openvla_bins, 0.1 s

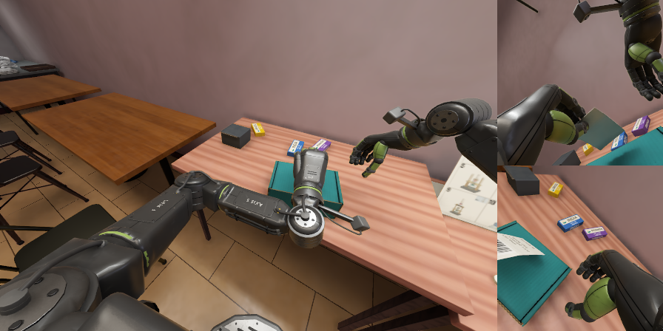R 344 3 512, -23 80 55, 3 -56 83, 52, tips 15 13 125, 21 80 125, 4 80 126, -13 81 122, -28 83 109. L 187 -13 483, 24 -17 96, -14 97 21, 0, tips 16 -40 124, 21 -52 125, 4 -49 125, -12 -47 121, -28 -49 109. Base. Camera 491, 0 -77 -64

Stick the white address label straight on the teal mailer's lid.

128 128 128 128 128 128 137 128 128 128 128 128 128 128 128 128 128 128 128 128 128 128 128 128 128 128 128 128 0 128 128 128 128 128 128 128 128 128 128 128 128 128 128 128 128 128 128
